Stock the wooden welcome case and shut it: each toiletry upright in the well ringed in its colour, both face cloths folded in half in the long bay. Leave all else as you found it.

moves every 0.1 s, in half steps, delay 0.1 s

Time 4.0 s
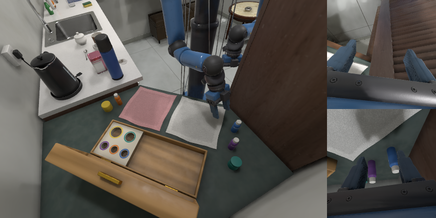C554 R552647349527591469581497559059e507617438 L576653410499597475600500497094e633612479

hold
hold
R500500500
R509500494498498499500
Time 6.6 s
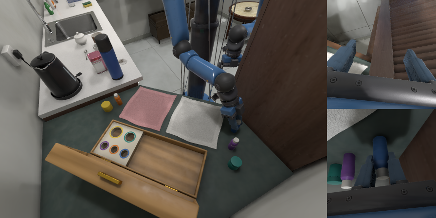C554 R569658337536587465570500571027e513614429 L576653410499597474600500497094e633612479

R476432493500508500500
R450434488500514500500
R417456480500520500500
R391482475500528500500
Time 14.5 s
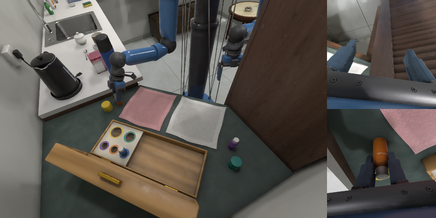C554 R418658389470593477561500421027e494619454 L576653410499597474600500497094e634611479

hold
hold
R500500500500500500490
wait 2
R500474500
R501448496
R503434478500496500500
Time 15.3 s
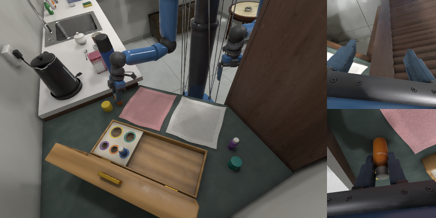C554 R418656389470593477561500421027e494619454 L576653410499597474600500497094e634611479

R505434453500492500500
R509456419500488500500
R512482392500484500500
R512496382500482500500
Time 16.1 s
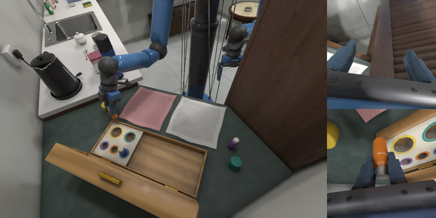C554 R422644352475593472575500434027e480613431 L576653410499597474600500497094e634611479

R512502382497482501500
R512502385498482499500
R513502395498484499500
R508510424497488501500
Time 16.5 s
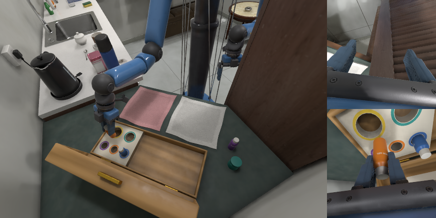C554 R425644326479593470583500445027e475604413 L576653410499597474600500497094e634611479

R504516455499492502500
R502512482
R499502497
R499500502
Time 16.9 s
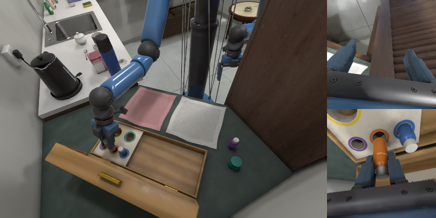C554 R426647314481593468587501450027e473598405 L576653410499597475600500497094e634611479

hold
hold
hold
R502514501
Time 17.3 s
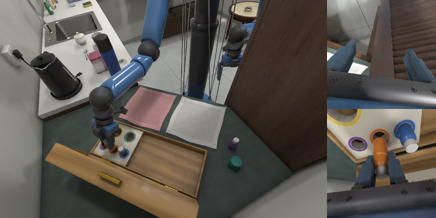C554 R426647315481593468587501450027e473598405 L576653410499597475600500497094e634611479

R502526501
R502532501
R500530500
R500528500
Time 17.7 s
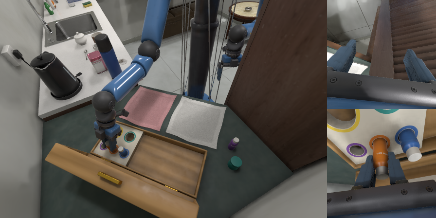C554 R427653315481593468587501450027e473598405 L576653410499597474600500497094e634611479

R500524500
R501514503
R501504503
R500500500
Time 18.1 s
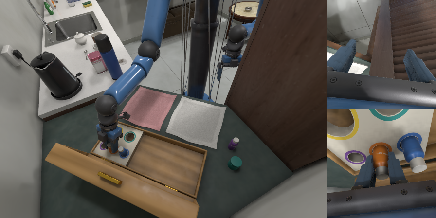C554 R426657315481593468587501450027e473598405 L576653410499597475600500497094e634611479

hold
R500500500500500500518
hold
hold
hold
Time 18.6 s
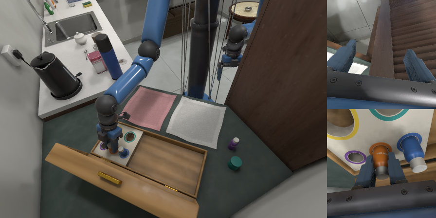C554 R426657315481593468587500450027e473598405 L576653410499597474600500497094e634611479

hold
hold
R500496500
R502474504
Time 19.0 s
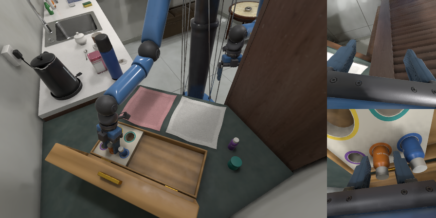C554 R426657315481593468587500450045e473598405 L576653410499597474600500497094e634611479

R506448509
R517434511501498498500
R533432512501494498500
R568454510500488500500
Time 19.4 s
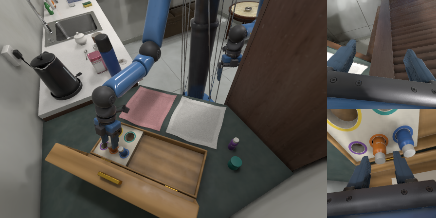C554 R429645316482593467587500451045e474600407 L576653410499597475600500497094e634611479

R602480506500480500503
R619496503500476500500
R624502502500476500504
R624506502500474500500
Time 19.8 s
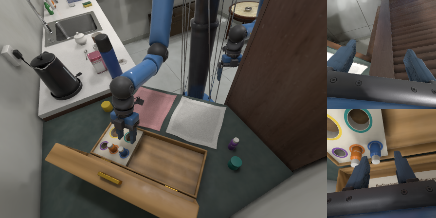C554 R452641318487593465594500465049e482605411 L576653410499597475600500497094e634611479

R624506502500474500500
R623504504501476498500
R623504504501476498503
R624504502500474500500
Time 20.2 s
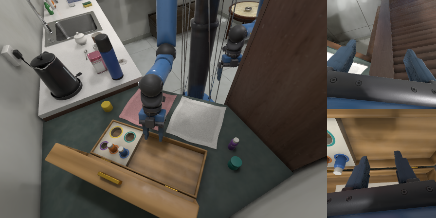C554 R479642318493593463599500483052e492609416 L576653410499597474600500497094e634611479

R623504504500474500500
R623502504499474497500
R623504504499476497503
R623504504500476500500
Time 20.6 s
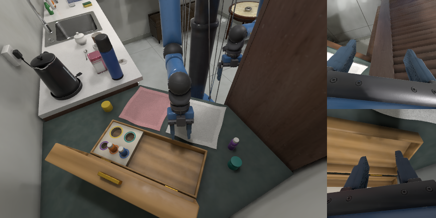C554 R507643319501593462600500503055e500610418 L576653410499597475600500497094e634611479

R623504504500474500500
R623502504501474498500
R621502502501474498503
R619504503498476499500
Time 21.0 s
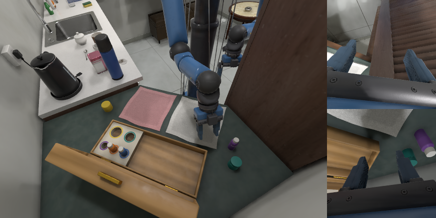C554 R534644320508593464597500522058e509609416 L576653410499597474600500497094e634611479

R610504505498478499500
R586502505501482498500
R557498502501488498500
R528500502
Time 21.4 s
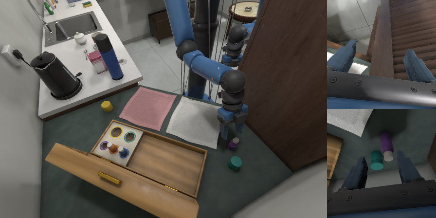C554 R556644321514593465593500537058e517606413 L576653410499597474600500497094e634611479

hold
hold
hold
hold
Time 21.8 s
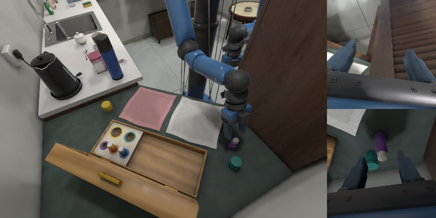C554 R558645321514593466593500538058e518605413 L576653410499597474600500497094e634611479

hold
R503516492
R506536485
R505544482500498500500
R505546482500498500461
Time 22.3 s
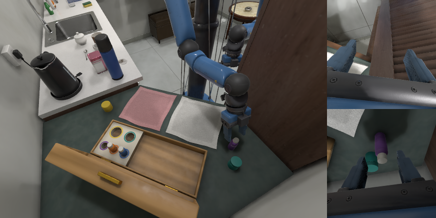C554 R559649319514593466593500538058e519604412 L576653410499597474600500497094e634611479

R507542483
R506532487
R503518492
hold
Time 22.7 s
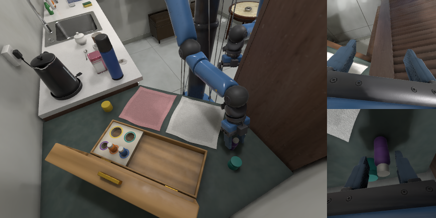C554 R560658315515593466592500539044e520602409 L576653410499597475600500497094e634611479

hold
hold
hold
hold
R500472500
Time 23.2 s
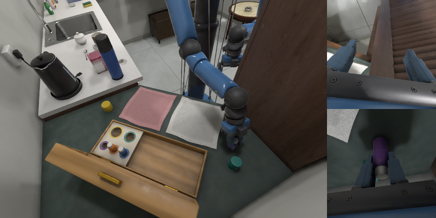C554 R560658315515593466592500539027e520602408 L576653410499597474600500497094e634611479

R496446502
R478432514500504500500
R458434530500508500500
R431456548500512500500
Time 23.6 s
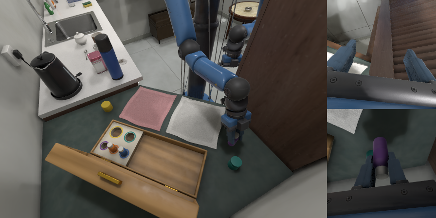C554 R557647317514593465593500537027e519603410 L576653410499597475600500497094e634611479

R408482561500514500500
R398498566500516500500
R395502566502518501500
R392504560502518501500
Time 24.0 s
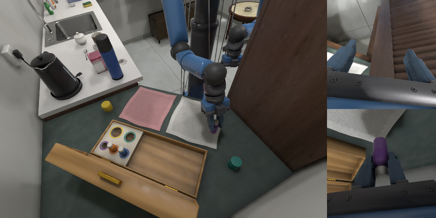C554 R537643330511593464596499526027e510612422 L576653410499597475600500497094e634611479

R389504553500520500500
R384504543500522500500
R379504532501524503500
R376502522501526503500
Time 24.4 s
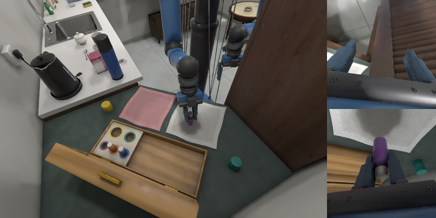C554 R512643341505593462599499511027e502617436 L576653410499597474600500497094e634611479

R376502513502528501500
R374502504500528500500
R374504501499528502500
R374502497501528503500
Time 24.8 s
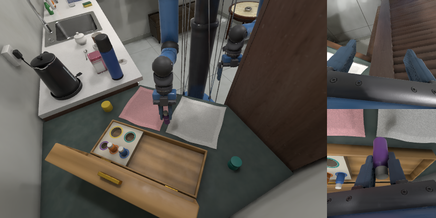C554 R485643343498593462600499491027e497618440 L576653410499597474600500497094e634611479

R376502491502526501500
R377502482500524500500
R379502471499524502500
R382500461499522502500
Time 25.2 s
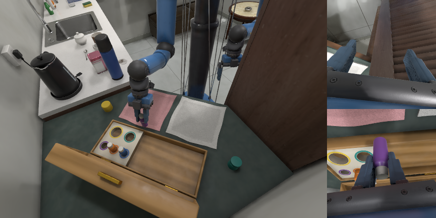C554 R458644341490593464596499472027e491616434 L576653410499597474600500497094e634611479

R384500453500518500500
R388500448500518500500
R391500443501516503500
R396500444501516503500
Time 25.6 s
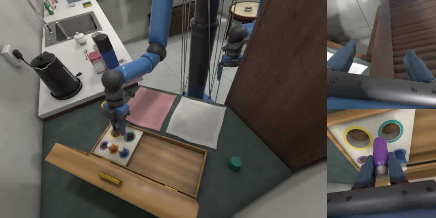C554 R433644330485593466591499459027e480609421 L576653410499597474600500497094e634611479

R402500448499514502500
R426508462499510502500
R455514477500508500500
R481510489
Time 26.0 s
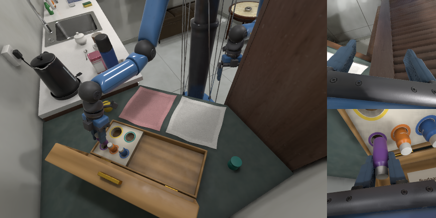C554 R415646320482593468587500451027e468598408 L576653410499597474600500497094e634611479

R495502497
hold
hold
R500514500
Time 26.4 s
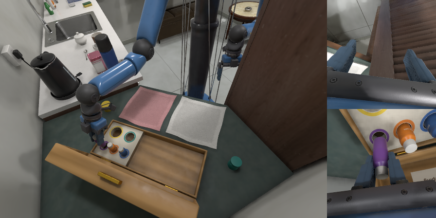C554 R414647320481593468587500450027e467596406 L576653410499597474600500497094e634611479

R497528501
R497532501
R500530500
R502528501
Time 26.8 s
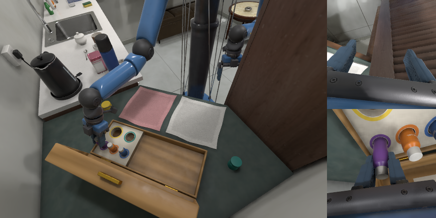C554 R413653320482593468587500450027e467596406 L576653410499597475600500497094e634611479

R502524501
R500514500
hold
hold
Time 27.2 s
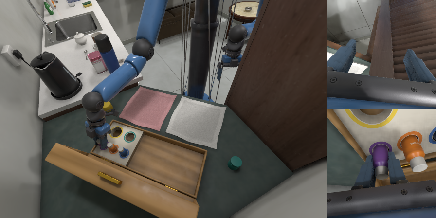C554 R413657320481593468587500450027e467596406 L576653410499597474600500497094e634611479

R500500500500500500514
hold
hold
hold
R502494501
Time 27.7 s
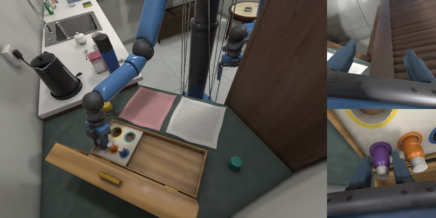C554 R413657320481593468587500450041e467596406 L576653410499597475600500497094e634611479

R504472505
R505450511
R503434524500502500500
R501432542500506500511
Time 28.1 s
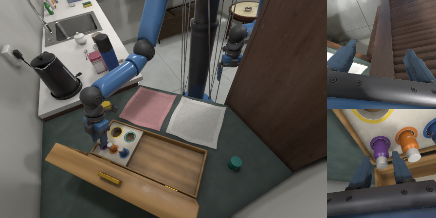C554 R414649321481593468586500450041e467598407 L576653410499597475600500497094e634611479

R495460576500512500500
R486492606500518500520
R483508621500520500500
R481514625500522500519
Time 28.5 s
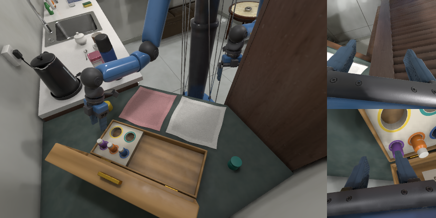C554 R412642340478593469581500441058e471605418 L576653410499597475600500497094e634612479

R481516625500524500500
R483516626501522498508
R482516623501522498500
R483514614502520501504
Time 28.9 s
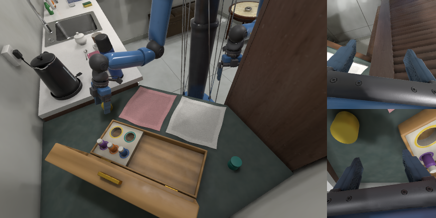C554 R408645367473593473570499428078e477614435 L576653410499597475600500497094e634611479

R488510589502516501500
R490508561500512500500
R494506530
hold
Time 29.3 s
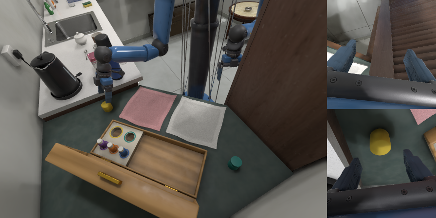C554 R406647385470592476561499421082e483617445 L576653410499597474600500497094e634611479

R500500500
hold
R498502499
R494518494
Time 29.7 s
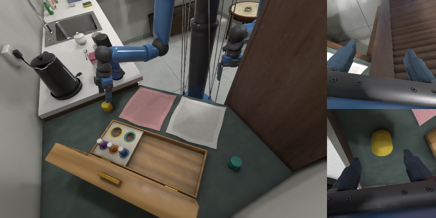C554 R406647385470593476561500421082e483617445 L576653410499597475600500497094e634611479

R490534491
R487544487
R487546487500500500460
R489542488
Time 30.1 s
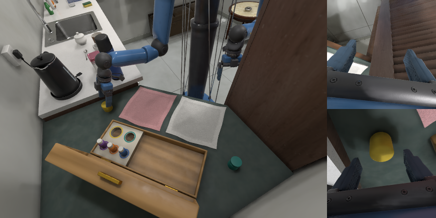C554 R403655382470593476561500421082e483617445 L576653410499597474600500497094e634611479

R490534491
R493520496
hold
hold
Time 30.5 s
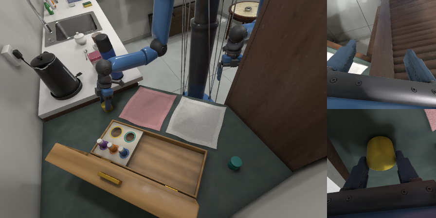C554 R402662381470593476561500421050e481617444 L576653410499597474600500497094e634611479

hold
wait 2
R501472498500500500490
R503446495
R512434479501494498500
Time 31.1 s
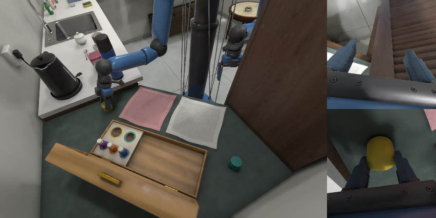C554 R402660381470593476561500421049e481617444 L576653410499597475600500497094e634611479

R523436455501488498500
R539456425502482501500
R552484402500476500500
R556498393500472500500
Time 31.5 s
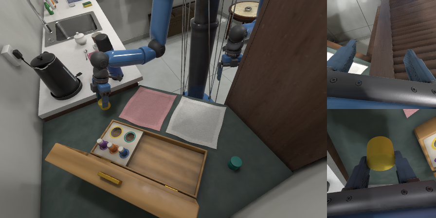C554 R407647371472593475568500426049e479615438 L576653410499597474600500497094e634611479

R554500394500472500500
R554502399498474499500
R551502407498476499500
R537510431498482499500
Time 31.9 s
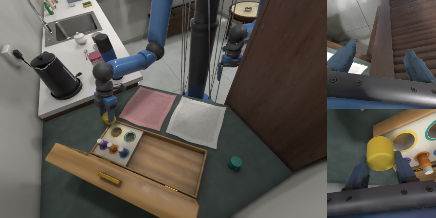C554 R419647347478593470581500442049e477612428 L576653410499597474600500497094e634611479

R522516460500488500500
R510512482
hold
hold
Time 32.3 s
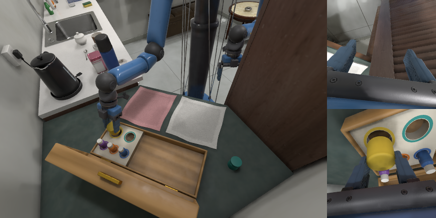C554 R425650336481593468587500450049e477609422 L576653410499597475600500497094e634611479

hold
hold
hold
R500512500
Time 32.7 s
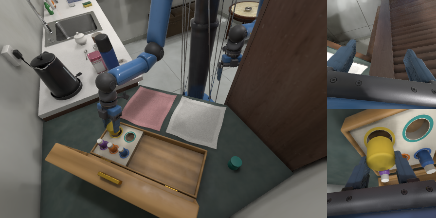C554 R425650337481593468587500450049e477609422 L576653410499597474600500497094e634611479

R500526500
R500532500
R500530500
R502528501
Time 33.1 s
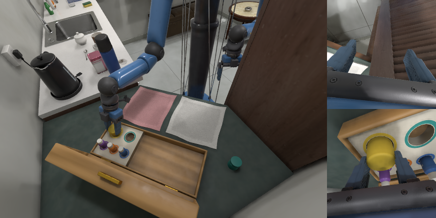C554 R425656337481593468587500450049e477610423 L576653410499597474600500497094e634611479

R502524501
R500514500
hold
hold
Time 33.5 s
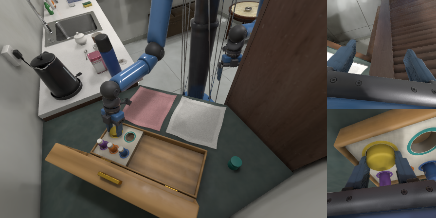C554 R425660337482593468587500450049e478610423 L576653410499597474600500497094e634611479

hold
R500502500500500500510
hold
hold
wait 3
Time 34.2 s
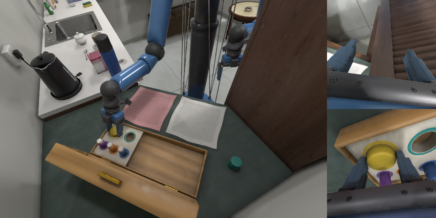C554 R425660337481593468587500450059e478610423 L576653410499597474600500497094e634611479

R502488501
R504464505
R515444506499498502500
R537438503497494501500
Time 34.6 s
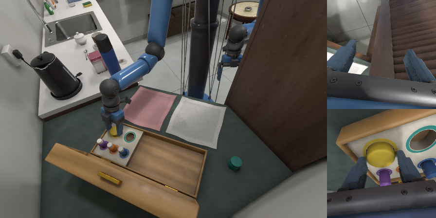C554 R425656337482593468587500450059e478610424 L576653410499597475600500497094e634611479

R566450492498488499500
R596476476498480499500
R614496466497476501503
R618502464497476501500
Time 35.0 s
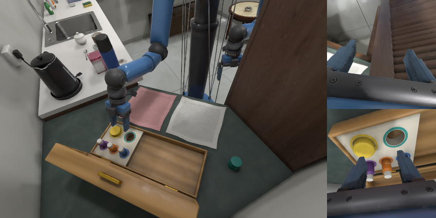C554 R439646335485592465591499459059e483612425 L576653410499597474600500497094e634611479

R617500466496476499504
R618500469496476499500
R618500469496476499500
R617500466496476499500
